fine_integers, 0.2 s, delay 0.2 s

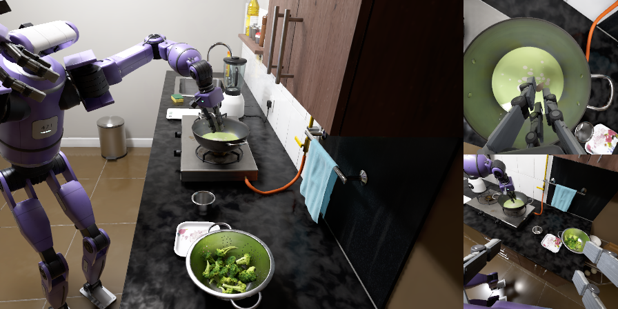R 449 -109 552, 29 72 -63, 90 -43 -8, 128. L 449 539 235, 23 24 -94, 97 -9 22, 8. Camera 1224 -440 777, -51 72 -48, 79 61 7
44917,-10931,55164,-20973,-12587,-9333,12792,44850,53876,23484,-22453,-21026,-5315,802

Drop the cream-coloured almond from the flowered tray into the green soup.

44940,-10954,55164,-20977,-12585,-9330,12796,44299,54787,20810,-22301,-21190,-5362,784
